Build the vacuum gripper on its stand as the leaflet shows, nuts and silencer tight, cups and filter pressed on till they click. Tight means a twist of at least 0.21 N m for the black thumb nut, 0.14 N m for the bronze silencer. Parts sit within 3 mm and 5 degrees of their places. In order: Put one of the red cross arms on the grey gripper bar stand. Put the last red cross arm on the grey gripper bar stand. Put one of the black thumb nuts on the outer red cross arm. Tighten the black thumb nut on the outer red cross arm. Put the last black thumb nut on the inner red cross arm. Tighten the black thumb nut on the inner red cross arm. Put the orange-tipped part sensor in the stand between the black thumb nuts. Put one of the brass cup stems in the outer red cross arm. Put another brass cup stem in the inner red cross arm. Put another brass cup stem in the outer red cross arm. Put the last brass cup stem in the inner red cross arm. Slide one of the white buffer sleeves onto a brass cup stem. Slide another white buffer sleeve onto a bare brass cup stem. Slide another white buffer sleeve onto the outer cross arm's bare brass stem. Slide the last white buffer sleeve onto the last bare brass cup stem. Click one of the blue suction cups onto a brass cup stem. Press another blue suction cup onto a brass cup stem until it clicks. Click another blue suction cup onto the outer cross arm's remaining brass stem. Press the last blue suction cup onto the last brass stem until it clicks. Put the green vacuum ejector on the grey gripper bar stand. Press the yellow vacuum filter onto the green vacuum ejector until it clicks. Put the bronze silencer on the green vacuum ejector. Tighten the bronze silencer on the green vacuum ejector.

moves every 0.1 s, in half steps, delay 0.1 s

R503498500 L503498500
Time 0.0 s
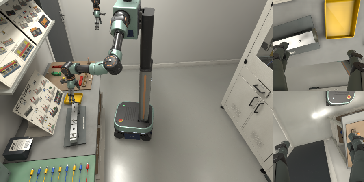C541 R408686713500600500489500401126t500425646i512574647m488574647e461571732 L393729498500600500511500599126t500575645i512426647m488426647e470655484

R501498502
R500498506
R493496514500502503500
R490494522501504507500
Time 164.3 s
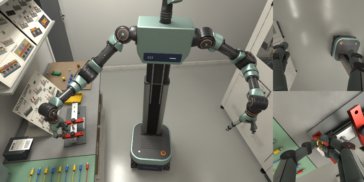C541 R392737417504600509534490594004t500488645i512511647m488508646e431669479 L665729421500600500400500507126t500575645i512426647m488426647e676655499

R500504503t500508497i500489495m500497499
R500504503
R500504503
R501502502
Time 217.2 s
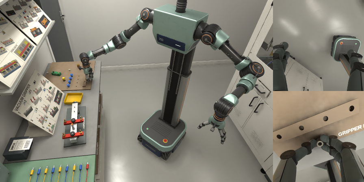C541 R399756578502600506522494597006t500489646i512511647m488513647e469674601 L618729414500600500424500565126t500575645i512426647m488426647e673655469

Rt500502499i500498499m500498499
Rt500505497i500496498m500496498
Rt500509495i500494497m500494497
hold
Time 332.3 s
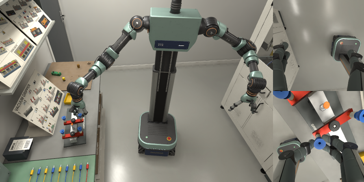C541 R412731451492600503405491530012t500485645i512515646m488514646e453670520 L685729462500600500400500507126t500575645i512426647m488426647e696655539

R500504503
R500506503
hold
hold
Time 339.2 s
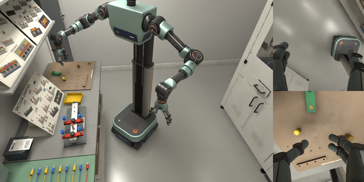C541 R332726600502600502520498598044t500469646i512530647m488530647e388662657 L543729445500600500422500562126t500575645i512426647m488426647e596655503

R385512504500500503500
R415548505
R449588505500500503500
R475600505
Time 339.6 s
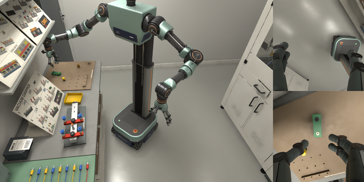C541 R316739600502600502520498598044t500469646i512530647m488530647e385669637 L543729445500600500422500562126t500575645i512426647m488426647e596655503

R491584502
R498550501
R501520502
hold
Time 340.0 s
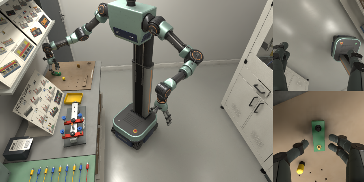C541 R315748600501600502520498598044t500469646i512530647m488530647e386672630 L543729445500600500422500562126t500575645i512426647m488426647e596655503

hold
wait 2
R500498503
hold
R500496503
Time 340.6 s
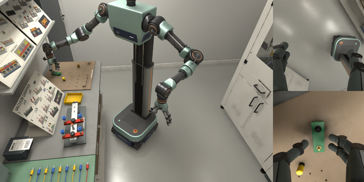C541 R315748600500600502520498598044t500469646i512530647m488530647e386672631 L543729445500600500422500562126t500575645i512426647m488426647e596655503

hold
hold
hold
R501520502
R501540502500502500500t500504500i500496500m500496500
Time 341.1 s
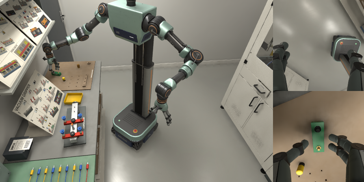C541 R315748600500600502520498598044t500469646i512530647m488530647e386672630 L543729445500600500422500562126t500575645i512426647m488426647e596655503

R501536502t500505500i500495500m500495500
R501516502t500505500i500495500m500495500
Rt500505500i500495500m500495500
R503500503t500505500i500495500m500495500
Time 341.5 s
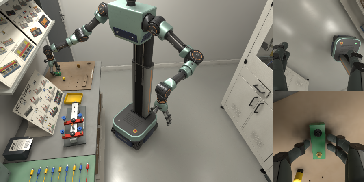C541 R315755600501600502521498598034t500474646i512525647m488525647e386673627 L543729445500600500422500562126t500575645i512426647m488426647e596655503

Rt500505500i500495500m500495500
Rt500505500i500495500m500495500
Rt500501500i500495500m500499500
Rt500505498i500496499m500496499
Rt500515494i500490496m500489496
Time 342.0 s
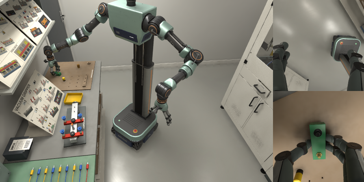C541 R315755600500600502521498598026t500477646i512521647m488521647e386673627 L543729445500600500422500562126t500575645i512426647m488426647e596655503

Rt500524490i500483494m500482494
R501494502500496500500t500525489i500482493m500481493
R501472502500478500500i500481493m500481493
R503446503500456500500
R504428502500434500500
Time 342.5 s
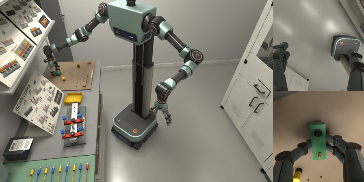C541 R315750600500600502504498600024t500479645i512521646m488521646e386672630 L543729445500600500422500562126t500575645i512426647m488426647e596655503

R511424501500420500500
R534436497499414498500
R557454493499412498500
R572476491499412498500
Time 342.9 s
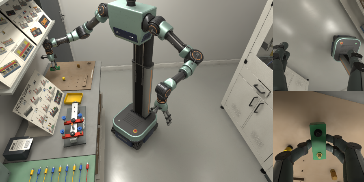C541 R322737599498600502445497584024t500480645i512521646m488521646e388670643 L543729445500600500422500562126t500575645i512426647m488426647e596655503

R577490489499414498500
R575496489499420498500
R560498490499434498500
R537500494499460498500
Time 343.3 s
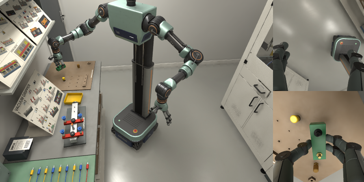C541 R337735597498600501408498539000t500495639i512509643m488509642e393669654 L543729445500600500422500562126t500575645i512426647m488426647e596655503

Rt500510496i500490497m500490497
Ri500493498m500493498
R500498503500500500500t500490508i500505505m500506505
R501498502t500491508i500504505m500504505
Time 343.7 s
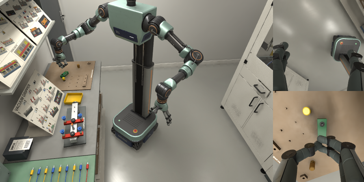C541 R338736597498600500406498534000t500498639i512505643m488506643e393669655 L543729445500600500422500562126t500575645i512426647m488426647e596655503

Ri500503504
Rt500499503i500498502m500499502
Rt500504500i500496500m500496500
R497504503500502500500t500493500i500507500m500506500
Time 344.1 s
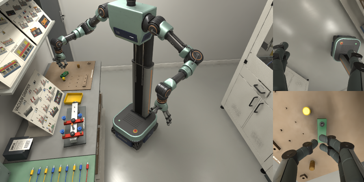C541 R339735597498600501406498534000t500491646i512508647m488509647e393669655 L543729445500600500422500562126t500575645i512426647m488426647e596655503

R485522505500504500500t500484500i500516500m500516500
R480542507500506500500t500477500i500523500m500522500
R487558506
R497558503500504500500
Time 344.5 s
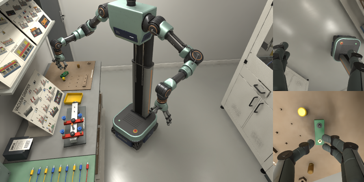C541 R335744597499600501407498536036t500473646i512526647m488525647e395674650 L543729445500600500422500562126t500575645i512426647m488426647e596655503

R501534502
R501510502m500502500
hold
hold
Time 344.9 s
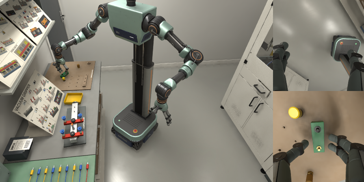C541 R335749597499600501407498538043t500469645i512530647m488530647e396676648 L543729445500600500422500562126t500575645i512426647m488426647e596655503

R500518503501498502500
R500536503t500504500i500496500m500496500
R501532502t500505500i500495500m500495500
R501514502498500501500i500495500m500495500
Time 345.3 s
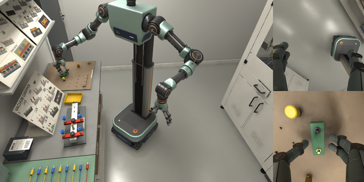C541 R335754598498600501407498537039t500472645i512528647m488527647e397678645 L543729445500600500422500562126t500575645i512426647m488426647e596655503

R501504502t500505500i500495500m500495500
Rt500505500i500495500m500495500
Rt500505500i500495500m500495500
Rt500505500i500495500m500495500
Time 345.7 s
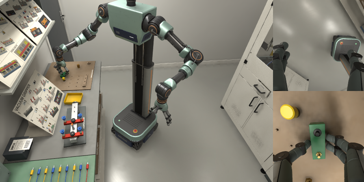C541 R335755598498600501407497537029t500476645i512523647m488523647e398679645 L543729445500600500422500562126t500575645i512426647m488426647e596655503

Rt500499500i500498500m500499500
Rt500509497i500493498m500493498
Rt500518493i500486495m500486495
Rt500525489i500481493m500481493
R501496502500504500500
R501488502500522500500t500524490i500481493m500481493
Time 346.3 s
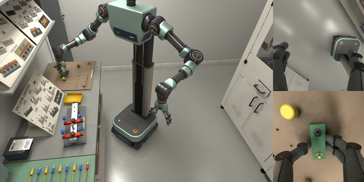C541 R335755597498600501407498538024t500479645i512520646m488521646e398679645 L543729445500600500422500562126t500575645i512426647m488426647e596655503

R501478502500544500500
R501476502500566500500
R501478502500580500500t500523490
R500480503500586500500
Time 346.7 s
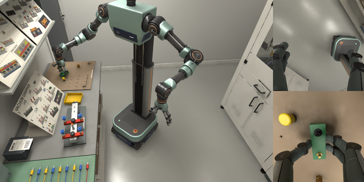C541 R335751598498600502433498574024t500479645i512520646m488521646e397677646 L543729445500600500422500562126t500575645i512426647m488426647e596655503

R498480501500586500500
R500478500500588500500
R501480502501588502500
R501480502501588502500
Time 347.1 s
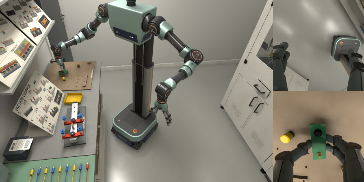C541 R335747597499600503483497599024t500479645i512520646m488521646e395676647 L543729445500600500422500562126t500575645i512426647m488426647e596655503

R501480502500586500500
R501480502498586501500
R501480502498588501500
R501480502500588500500
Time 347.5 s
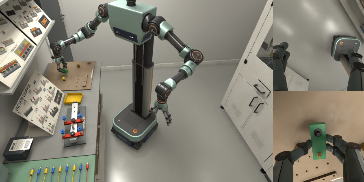C541 R335743597500600502546498589024t500479645i512520646m488521646e394674649 L543729445500600500422500562126t500575645i512426647m488426647e596655503

R501480502500588500500
R501480502500588500500
R501480502500588500500
R501480502500588500500
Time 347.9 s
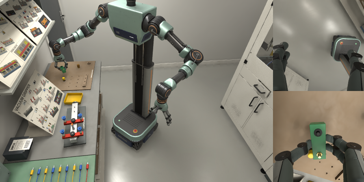C541 R335739597502600501593498536024t500479645i512520646m488521646e393672650 L543729445500600500422500562126t500575645i512426647m488426647e596655503

R501482502500586500500
R502482499500588500500
R502484496498582501500
R500490497498552501500
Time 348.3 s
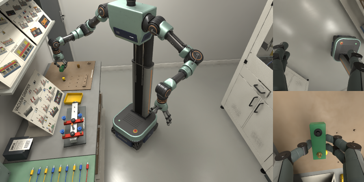C541 R335736597502600500598498481024t500479645i512520646m488521646e392670652 L543729445500600500422500562126t500575645i512426647m488426647e596655503

hold
hold
R503498500500500500500
hold
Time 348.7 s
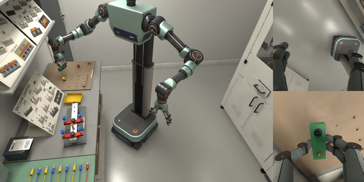C541 R335735597502600500594498466024t500479645i512520646m488521646e392670652 L543729445500600500422500562126t500575645i512426647m488426647e596655503

hold
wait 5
B500501503
B501506513
B502512527
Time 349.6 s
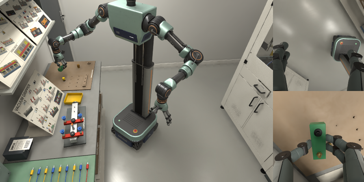C541 R335736595502600500594498467024t500479645i512520646m488521646e391670649 L544729446500600500421500561126t500575645i512426647m488426647e598655504

B503518541
B503524553
B504529562
B504532570
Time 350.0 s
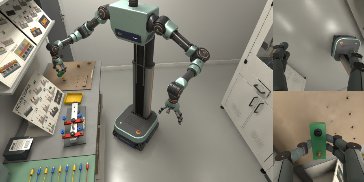C541 R343736567502600500598498479024t500479645i512520646m488521646e392670625 L569729446500600500414500551126t500575645i512426647m488426647e617655512

B504533575
B503533577
B503532573
B503530568
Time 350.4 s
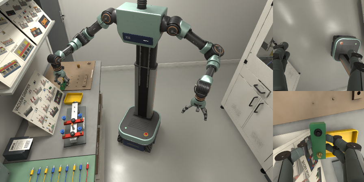C541 R367735518502600500600498504024t500479645i512520646m488521646e399670591 L617729456500600500404500528126t500575645i512426647m488426647e644654530

B503527561
B503523551
B503517538
R497500503 B502510525
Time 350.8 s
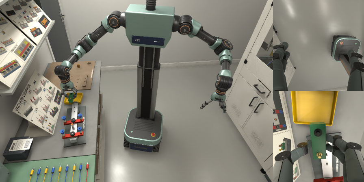C541 R387735493501600501598499518024t500479645i512520646m488521646e408670568 L643729468500600500401500514126t500575645i512426647m488426647e660654545

B501504510
hold
hold
hold
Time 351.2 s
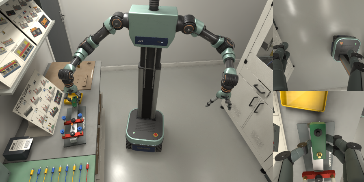C541 R391736489502600501598498521024t500479645i512520646m488521646e410670565 L647729471500600500401500511126t500575645i512426647m488426647e662655547

hold
hold
hold
hold
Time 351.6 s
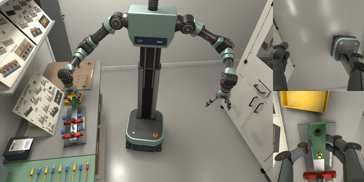C541 R391735488501600501598498521024t500479645i512520646m488521646e410670565 L647729470500600500401500511126t500575645i512426647m488426647e662655547

hold
R500500479
R505502454
R507510444500500497500
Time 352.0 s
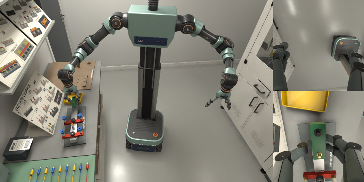C541 R391736484502600500598498521024t500479645i512520646m488521646e413673560 L647729471500600500401500511126t500575645i512426647m488426647e662655547

R507514449
R505510472
hold
R498496504
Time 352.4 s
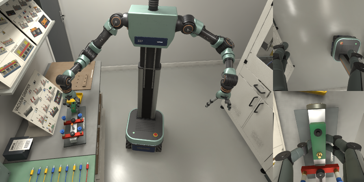C541 R393739476503600501598497521024t500479645i512520646m488521646e418676551 L647729470500600500401500511126t500575645i512426647m488426647e662655547

R498496504
hold
hold
R500498500498500501500
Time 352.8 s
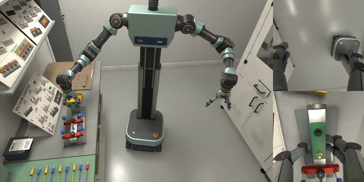C541 R392738477503600501598497521024t500479645i512520646m488521646e418676551 L647729471500600500401500511126t500575645i512426647m488426647e662655547

R500500503
R500502506
R500502506
R500504503
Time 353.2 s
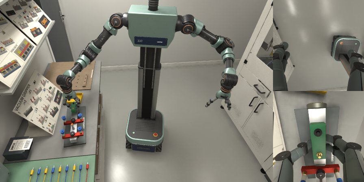C541 R392739477502600500598498521024t500479645i512520646m488521646e418676552 L647729471500600500401500511126t500575645i512426647m488426647e662655547

R501506502
R501508502
R498510501
R498508501
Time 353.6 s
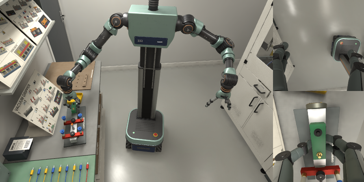C541 R392741477502600500598498521024t500480645i512520646m488521646e418677551 L647729470500600500401500511126t500575645i512426647m488426647e662655547

hold
hold
hold
R500492503
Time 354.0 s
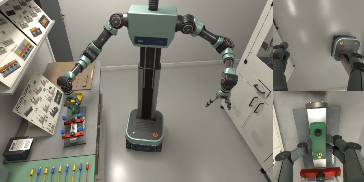C541 R392741477502600500598498521024t500480645i512521646m488521646e419677551 L647729471500600500401500511126t500575645i512426647m488426647e662655547

R500486503
R500478503
R500476503500494500500
R500484503500466500500
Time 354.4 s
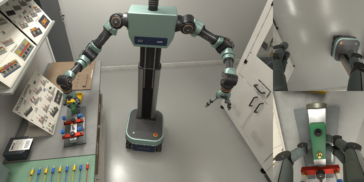C541 R392738477502600500597498526024t500479645i512520646m488521646e417676552 L647729470500600500401500511126t500575645i512426647m488426647e662655547

R500492503500434500500
R501498502500418500500
R501498502503414500500
R501498502503416500500
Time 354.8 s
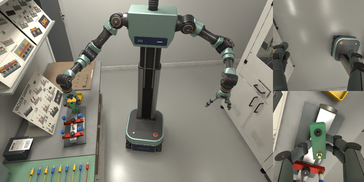C541 R392737477502600502571497570024t500479645i512520646m488521646e418676551 L647729471500600500401500511126t500575645i512426647m488426647e662655547

R501498502500416500500
R500498503500414500500t500522491i500480492m500480492
R500498503500416500500
R501498502500414500500
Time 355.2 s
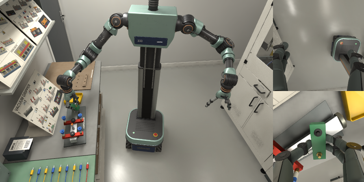C541 R392737477500600503517497598024t500479645i512520646m488520646e418677550 L647729470500600500401500511126t500575645i512426647m488426647e662655547

R503498503500414500500
R501498504500414500500
R500498503500416500500
R501498502500414500500
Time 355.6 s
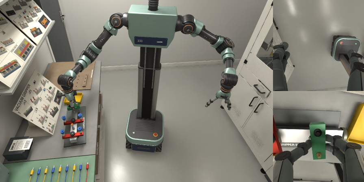C541 R392738477498600503456496590024t500479645i512520646m488520646e419677551 L647729470500600500401500511126t500575645i512426647m488426647e662655547

R501498502500414500500
R500498503500414500500
R500498503500416500500
R501498504498416501500
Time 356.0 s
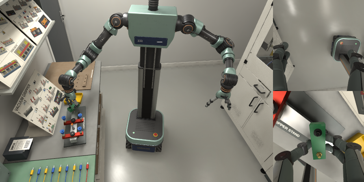C541 R393738477496600501411496546024t500479645i512520646m488520646e419677552 L647729470500600500401500511126t500575645i512426647m488426647e662655547

R500498503498416501500
R500498503500414500500
R500498503500422500500
R500498503500450500500
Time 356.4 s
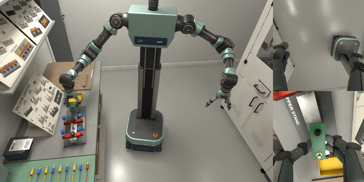C541 R393738477496600498402496482024t500479645i512520646m488520646e418677554 L647729471500600500401500511126t500575645i512426647m488426647e662655547

hold
hold
hold
R500498503
R500502503
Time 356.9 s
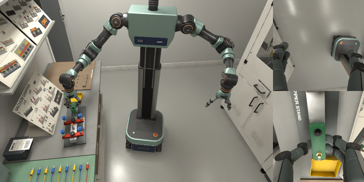C541 R393738477496600498402496479024t500479645i512520646m488520646e418677555 L647729470500600500401500511126t500575645i512426647m488426647e662655547

R500506503
R500506503
R500502503
R500502503
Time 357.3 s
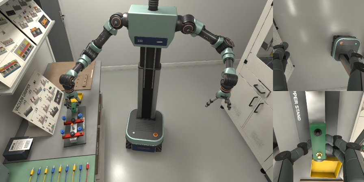C541 R393739477496600498402496479024t500479645i512520646m488520646e418677554 L647729470500600500401500511126t500575645i512426647m488426647e662655547

R500504503
R500506503
R501508502
R501508502
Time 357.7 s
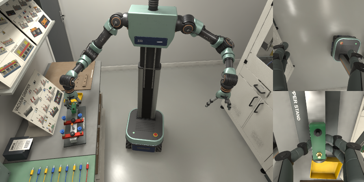C541 R393741477496600498402496479024t500479645i512520646m488520646e419678554 L647729471500600500401500511126t500575645i512426647m488426647e662655547

R500504503
R500500503
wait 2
Rt500519492i500483494m500483494
Rt500508497i500493498m500493498
Rt500499500i500501500m500501500
Rt500498500i500502500m500502500
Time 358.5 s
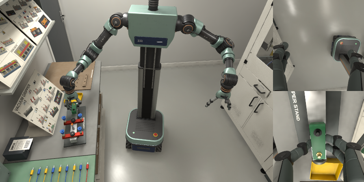C541 R392742477496600498402496479026t500478645i512521646m488521646e419678554 L647729470500600500401500511126t500575645i512426647m488426647e662655547

Rt500497500i500503500m500503500
Rt500497500i500504500m500504500
Rt500494500i500506500m500506500
R500500503
